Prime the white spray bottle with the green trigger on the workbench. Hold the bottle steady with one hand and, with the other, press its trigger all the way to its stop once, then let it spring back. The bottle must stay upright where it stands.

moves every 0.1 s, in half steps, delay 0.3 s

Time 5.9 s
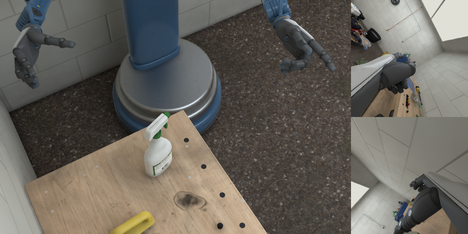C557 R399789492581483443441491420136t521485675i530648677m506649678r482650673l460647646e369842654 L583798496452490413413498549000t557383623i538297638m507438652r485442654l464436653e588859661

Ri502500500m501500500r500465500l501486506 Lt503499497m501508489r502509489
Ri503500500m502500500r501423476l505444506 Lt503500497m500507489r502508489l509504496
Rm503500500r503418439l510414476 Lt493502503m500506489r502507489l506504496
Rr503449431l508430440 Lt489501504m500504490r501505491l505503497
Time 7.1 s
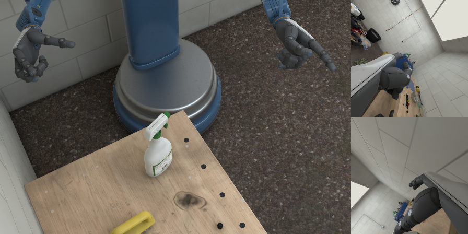C557 R399789492581483443441491420136t521485675i534645678m509648678r485557596l470555586e369842654 L583798495452490413413498549000t548382622i538297638m508456616r488464621l471450642e588859660

R543524477502502507500t500508500i500490500m500490500 L461534489496516466500m500498496r500499495l504500497
R543526477502502507500i500490500m500489500 L460536490494518465500m500498496r500499495l505500497
R544526478502500507500t500502498i500489500m500489500 L459536492494518465500m500498496r500499495l505500497
R542528478502500507500t500505499i500489500m500489500 L459534492494518465500m500498496r500498496l505500497
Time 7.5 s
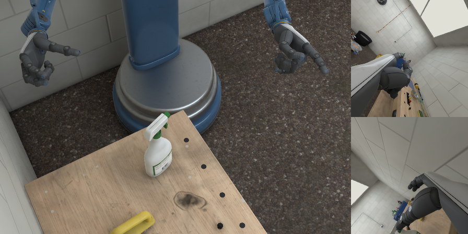C557 R405793488581486443442489420113t522499679i534631678m509635678r485557594l470555585e369843651 L577803494444497417418514555000t548382622i538297638m508454610r488462614l473451639e594856662

R542528478502500507500t500508500i500489500m500489500 L457536493496518463500m500497496r500498496l504500497
R542528478502502507500t500510500i500496500m500489500 L459538492496518463500r500498496l504500497
R544526478502502507500t500511500i500496500m500495500 L457536493496518463500r499498496l504500497
R544528478502500507500t500511500i500497500m500495500 L457536493496518463500r499498496l504500497
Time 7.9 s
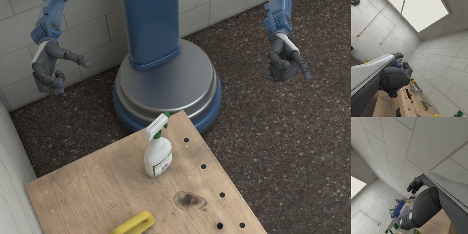C557 R414799483581490443442487420094t522504677i534617678m509621678r485557594l470555585e374849645 L567812491435509425431536563000t548382622i538297638m508451605r488460607l474453635e605850661

R543528477502500507500t500511500 L457534493496518463500r499498496l504500497
R542526478502500507500t500508500i500494499m500493499r500500498l500500498 L454532491496518463500r500498496l505500497
R543526477502500507500t500499500i500499500m500499500r501500500l501500500 L454534491496518463500r500498496l504500496
R543526477502502507500t499500500 L454534491496518463500r500498496l504500496
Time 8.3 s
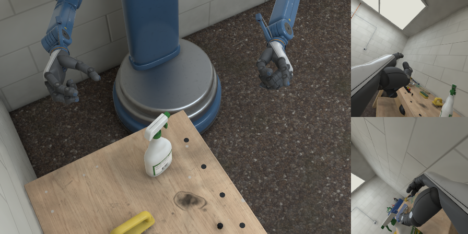C557 R423805478581494442442485420076t522515677i534612678m509613678r485557594l470555585e383856639 L559820490431522431449552568000t548382622i538297638m508449603r487458602l475454633e615842656

R543526477502502507500t500501500r500500501l500500501 L454532491496518463500r500498497
R543524477502500507500 L454530488494518462500l504500496
R544524475502500507500 L454530488496518463500l504500496
R544524475502500507500 L453528486496518463500l504500496
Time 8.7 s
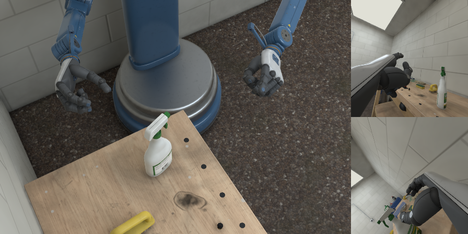C557 R433812471581499441442483420068t521520677i534609678m509610678r486557594l470555585e392860634 L548830487431539439476566571000t548382622i538297638m508449603r487454596l476455628e623834648

R544522475502502507500 L451526485496518463500l504500496
R546520474502500507500 L451526482497516462500l504500496
R547518472502500507500 L450524481497516462500l505500496
R546516474502500507500 L450520478494518462500l505500495
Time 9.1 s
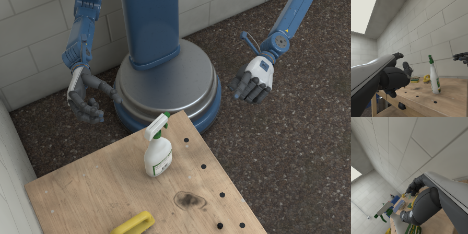C557 R442818466581503441443481420066t521523677i534610678m509610678r486557594l469555585e401864628 L538837484436554445503572569000t548382622i538297638m508449603r487453594l477455626e628823637

R546516474502502507500 L450518478494518462500
R544514473502502507500 L450516478496516463500l505500495
R540510477502502507500e555508469 L457512479497514468500l505500495
R530506482e543506474 L467508483498512476500r499500502
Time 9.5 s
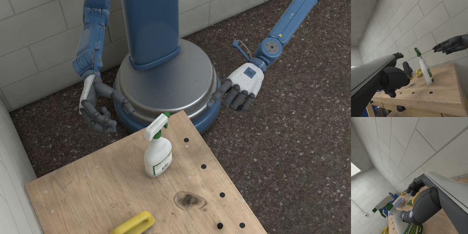C557 R452822459581508441444479420066t521523677i534610678m509610678r486557594l469555585e410867622 L529844480446568450530571564000t548382622i538297638m508449603r487453594l476456624e630809622

R521502489500500503500e529504480 L480502490499508483500l506500495
R514500497 L487500496500504489500l506500495
Ll506500495
L500498503l506500495
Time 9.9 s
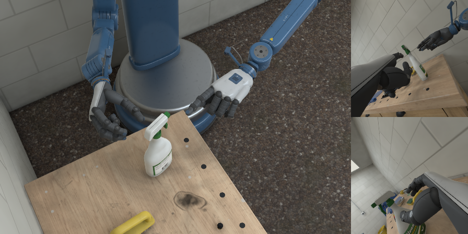C557 R459825454580511441444478420066t521523677i534610678m509610678r486557594l469555585e420868617 L521848475457577453549564559000t548382622i538297638m508449603r487453594l476456622e628794606

Ll506500495
Ll506500495
Ll506500495
Ll506500495
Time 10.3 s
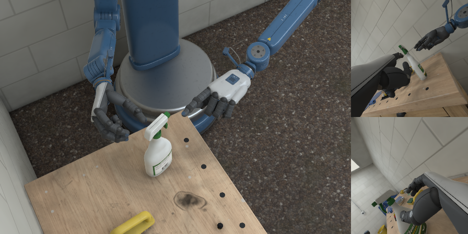C557 R461825453580512441444478420066t521523677i534610678m509610678r486557594l469555585e422869616 L520848475459578453552563558000t548382622i538297638m508449603r487453594l476456620e627790603

R500496503 L499498501l506500495
R500494506 Ll506500495
Ll506500495
L500496503l506500495
hold
Ri500499500 Ll506499495
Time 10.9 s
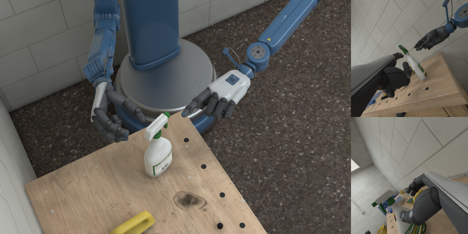C557 R460825454580512441444478420066t521523677i534610678m509610678r486557594l469555585e422869616 L520848474459578453552563558000t548382622i538297638m508449603r487453594l476456617e627790602

R513496498t500504500i500495500m500496500
R528496490500498500500t500505500i500494500m500495500 Ll506499495
R547496481t500505500i500494500m500495500 Lr500501501l506499495
R558496472499498501500t500504500i500494500m500495500 Ll506499495
R562496468499498501500t500504500i500494500m500495500 Ll506499495
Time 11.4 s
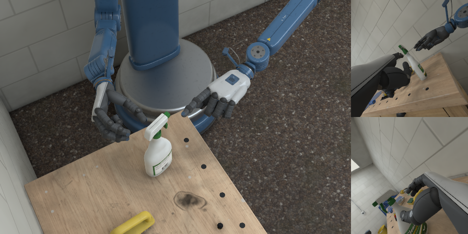C557 R462825453580512441444478420062t522524677i534607678m509608678r486557594l469555585e423869616 L519848474459578453552563558000t548382622i538297638m508449603r487452594l476456616e627790602

R555496469501498501500t500504500i500494500m500495500 Ll506499495
R542496478t500504500i500494500m500495500 Ll506499495
R526496486t500505500i500494500m500495500 Ll506499494
R513498495500500500500t499505500i500499500m500495500e501498484
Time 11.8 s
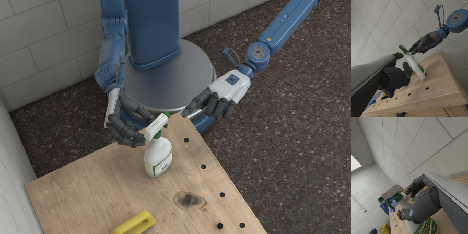C557 R474825446581512443446477419049t522530677i533599678m508601678r486557594l469555585e430869609 L520848474459578453552563558000t548382622i538297638m508449603r487452594l476456614e627790602

Rt499505500m500495500e491500489
R500496503t500505500m500495500 Ll506499494
R500496503t500505500m500495500
Rt500505500m500495500
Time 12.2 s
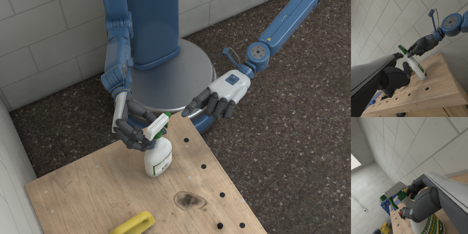C557 R479825443581513443446478419038t521535677i534595679m508595678r486557594l469555585e435869604 L519848474459578453552563558000t548382622i538297638m508449603r487452594l476456612e627790602

Rt500505500m500495500 Ll506499495
Rt500505500m501500500 Ll506499495
Rt500501499i500498499m500498499
Rt501508497i500494498m500494497r500500498l501500498 Ll505499495
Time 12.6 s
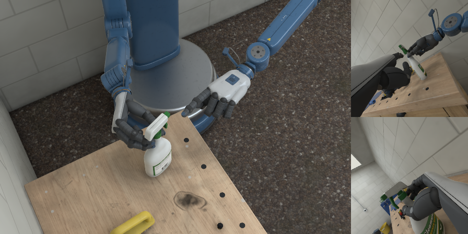C557 R479825443581513443446478419030t521541677i533596678m509590678r486557594l469555585e434869604 L520848474459578453552563558000t548382622i538297638m508449603r487452593l475457611e627790602

Rt501516495i499490497m499490496r500500496l501501496 Ll505499495
Rt502521494i499489498m499488496r500500496 Ll505499495
Rr500500496l501501496 Ll505499495
Rm500489496r500500496l501501496 Ll505499495
Rr500500496 L490494502l505499495
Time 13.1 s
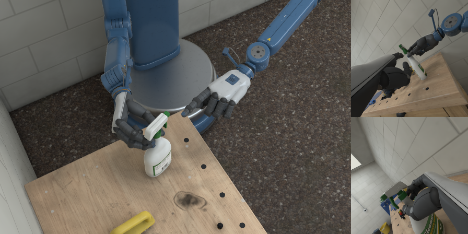C557 R479825443581513443446478419027t522543676i534594677m509589678r486557592l470556583e434869604 L520848474459578453552563558000t548382622i538297638m508449603r487452593l475457609e627790602

Rr500501496l500501497 L477490498500498500500l505499495
Rt501520494r500501496l500501497 L463488490500494500500l504499495
L455488484500494500500l504499495
Rr500501496l500501497 L457490479500496500500l504499495
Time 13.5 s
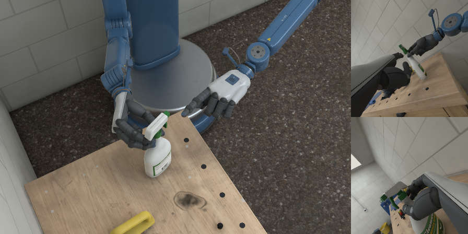C557 R479825443581513443446478419025t522544676i533592678m509589678r486557587l470557578e434869604 L519848474459578453552563558000t548382622i538297638m508449603r487452593l474457606e627790602

L464490478499496499500l503499495
L474494479l503499495e472498472
Rr499502499l500501499 L478494480l503499495e473500476
R503496506 L484496482l502499495e477506481
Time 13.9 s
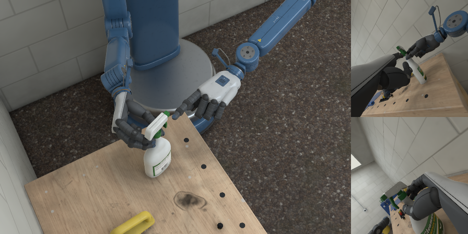C557 R478825443581513443446478419025t522544676i533592678m509589678r486558582l470558574e434869604 L510846471460578452550562560000t548382622i538297638m508449603r487453594l474456603e622789596

R506498508 L484498482e477506481
R509496511t501518495m499488495r500502499 L485498484i500499499l502499496e477504481
R510496512 L485496481i500498498l501499496e476496478
R510494512 L487494488i499497496l501499496e481488477
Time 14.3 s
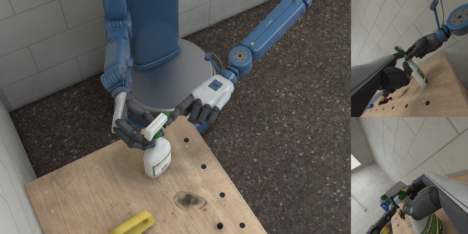C557 R478825443581513443446478419025t522545676i533593678m509590678r486560580l469560573e434869604 L506845466461578451550562560000t548382622i538297638m508449603r487453594l474456599e617788591

R509494511t500515495i499487496m499485494 L491496495i499494493l501499496e486482479
L494494497i499492490l501498496e489474479
Li499490488e491466478
Li499490487l501498497
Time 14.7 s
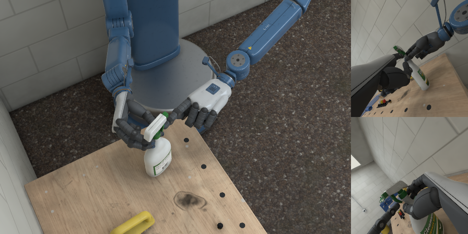C557 R479825444581513442446478419025t523548676i533597679m509592679r486561580l469560572e436869605 L503846462460577450549564559000t548382622i538299640m508449603r487453594l473455594e614792590

Rt497514496 Ll501498497
Li500496494
L500488506i501496494
R506498505t494514496 L509488517i502496494
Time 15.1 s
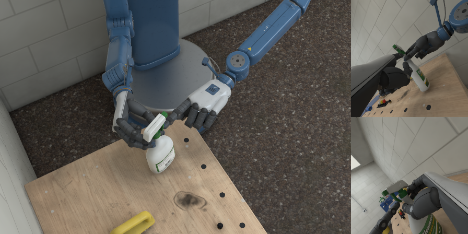C557 R479825444581513442446478419025t525547676i533597678m509591678r486561579l469560572e436869605 L503846462460577450549564559000t548382622i537295636m508449603r487453595l472453590e614793590

R503498503 L517492526i503496494
R501498501 L521494530i503496494
L523496534i503496494
Rt496520493i500492498m499490496 L531498537i501496494
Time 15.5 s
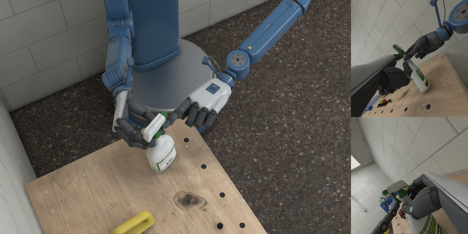C557 R479825444581512443446479419025t525547676i533596678m509590678r486561579l469560572e436869605 L504846464460577450549564559000t548382622i537295637m508449603r487453595l472452588e615792591

L524498530i500496494
L512498516i499496495
Li499497496
hold
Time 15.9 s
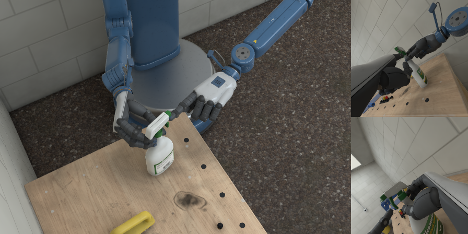C557 R479825444581513443446478418025t522543677i533591677m509587677r486561579l469560572e435869605 L509845470461578450549563560000t548382622i540294635m508449603r487453595l472452588e621790596

Li499500500
R500496503
hold
R502496504 L504496504
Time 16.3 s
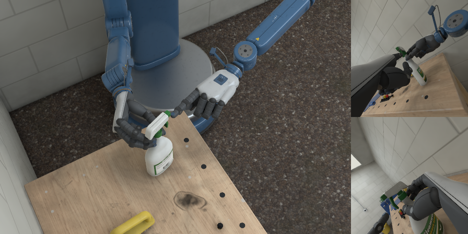C557 R479825444581513443446478419025t522543676i533592677m508588678r486561579l469560572e435869605 L511846472461578451549563560000t548382622i539292633m508449603r487453595l472452588e623789597

hold
R502496504
hold
hold
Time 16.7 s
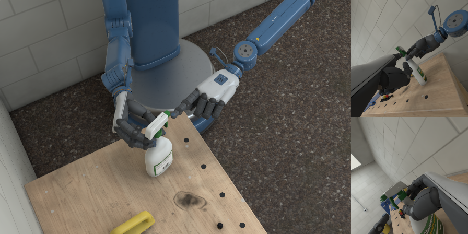C557 R479825444581513443446478419025t521543676i533592677m508588678r486561579l469560572e435869605 L511846472461578451550562560000t548382622i538293634m508449603r487453595l472452588e623788597

Rt499514496i500495499m500492497 L507496510
Rt500504499i500499500m500498499 L515496519
R502498504t500499500i500501500m499500500 L525496529e521500522
R502500504m499500500 L530498536e525500529
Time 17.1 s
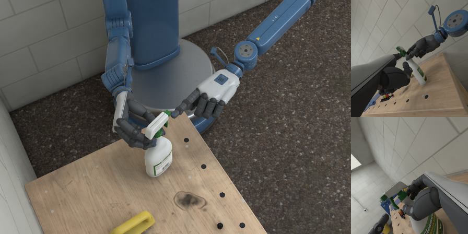C557 R479825444581513443446478419025t521544676i533592677m509589678r486561579l469560572e435869605 L511845472461578451550562560000t548382622i538293634m508449603r487453595l472452588e623788597

R502502504t500499500m500500499 L534498540e528502534
R499504504t500499500i500501500 L534498542e529502537
R492506509t499496500i500503500m500502500 L533498541e527502538
R484504515t500492500i500508500m500508500r500499502l500499502 L533498538e524502536
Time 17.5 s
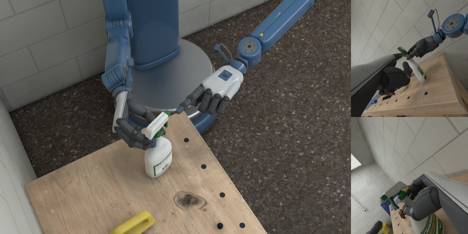C557 R479825444581513443446478419029t521542676i533594678m508591678r486561579l469560572e435869605 L516845477461578451549563560000t548382622i538293634m508449603r487453595l472452588e628788602

R467502527t500489500i500512500m500512499r500500505l501497507 L528500534e521500530
R451498536t500488500i500513500m500515498r500498506l500498505 L524500530e517502526
R436494547t500489500i500511500m500512499r500495506l501498507 L517498523e512500519
R427490553t500489500i500510500m500509500r500497507l500500504 L512496516e508498512
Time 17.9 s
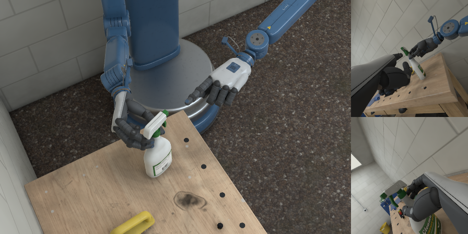C557 R477826445581513443446477419037t521538676i533598678m509596679r486561580l469560573e432869606 L523845485461578451549563560000t548382622i538293634m508449603r487453595l472452588e634788610

R423486554t500489500i500510500m500508501r500499507 Le503498503
R429482551t500489500i500510500m500509501l501500502 L502498504
R442482542t500489500i500510500m500510500r500500503
R457484532i500506500l501499502
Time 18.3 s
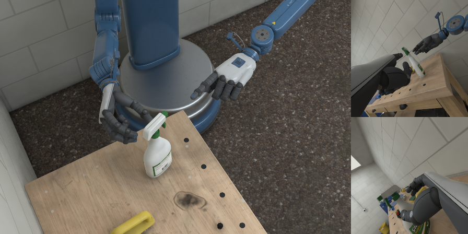C557 R465826454581513443446478419067t521524676i533614678m509612677r486557588l469557581e421869615 L527845489461578451549563560000t548382622i538293634m508449603r487453595l472452588e637788615

R478488518i500502500m500503500 L501498501
Ri500499500l500499501
Ri500498500
Ri500498500
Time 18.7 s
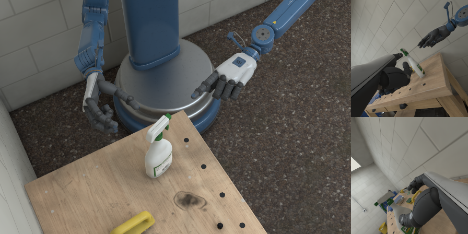C557 R453823463581513443446478419092t521511676i533626678m509623678r486557594l470556583e408866623 L527845490461578451550562560000t548382622i538293634m508449603r487453595l472452588e638788616

hold
hold
R497498503
R497500503 L497498503
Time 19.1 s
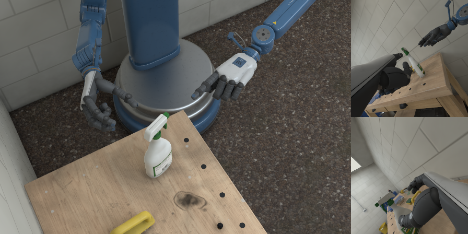C557 R452822463581513443446478419093t521509676i533625678m509624678r486557594l469555584e407866624 L527845489461578451550562560000t548382622i538293634m508449603r487453595l472452588e638788616

hold
hold
hold
hold
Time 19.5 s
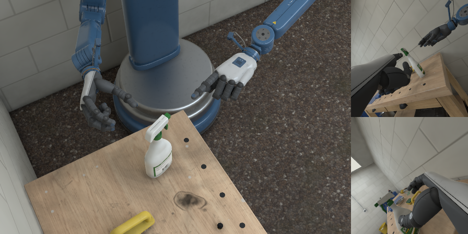C557 R451822463581513443446478419093t521509676i533624678m509624678r486557594l469555584e406866624 L527845490461578451550562560000t548382622i538293634m508449603r487453595l472452588e638788615

hold
hold
hold
hold
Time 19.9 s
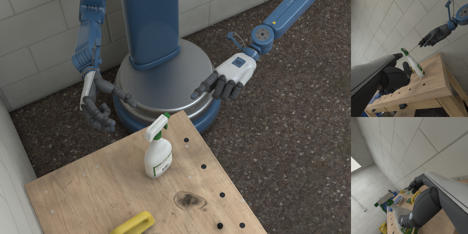C557 R451823463581513443446478419093t521509676i533624678m509624678r486557594l469555584e406866624 L527846490461578451550562560000t548382622i538293634m508449603r487453595l472452588e637788615

hold
hold
hold
hold
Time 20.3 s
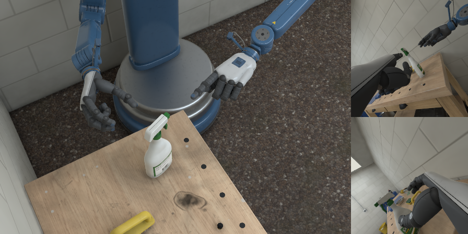C557 R451822463581513443446478419093t521509676i533624678m509624678r486557594l469555584e406866624 L527845490461578451550562560000t548382622i538293634m508449603r487453595l472452588e637788615

hold
hold
hold
hold
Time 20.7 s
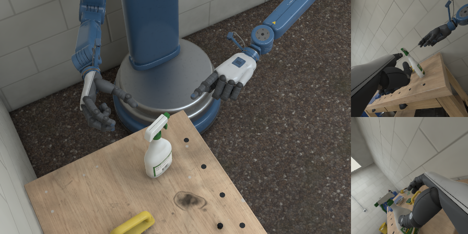C557 R451822463581513443446478419093t521509676i533624678m509624678r486557594l469555584e406866624 L527845490461578451550562560000t548382622i538293634m508449603r487453595l472452588e637788615

hold
hold
hold
hold
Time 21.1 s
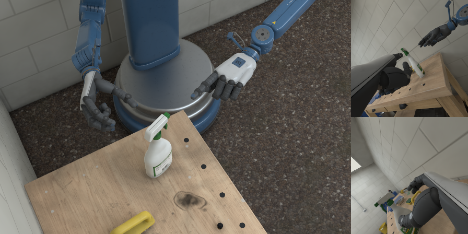C557 R451822463581513443446478419093t521509676i533624678m509624678r486557594l469555584e406866624 L527845490461578451550562560000t548382622i538293634m508449603r487453595l472452588e637788615

done
